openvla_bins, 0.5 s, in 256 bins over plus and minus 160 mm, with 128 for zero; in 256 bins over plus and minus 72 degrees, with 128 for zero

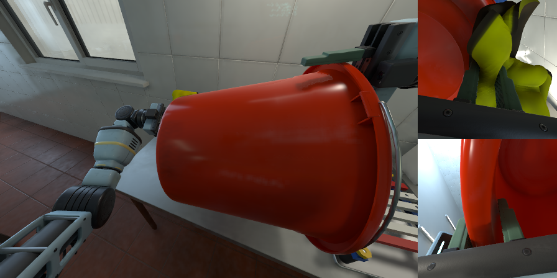R 168 -111 237, -98 1 21, 14 78 62, 29. L -99 -66 497, 98 7 -16, 13 -91 39, 21. Base. Head 0 40. Camera 615, 0 -77 -64

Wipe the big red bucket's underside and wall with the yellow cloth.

128 128 128 128 128 128 0 126 192 146 165 130 122 30 128 128 128 128 128
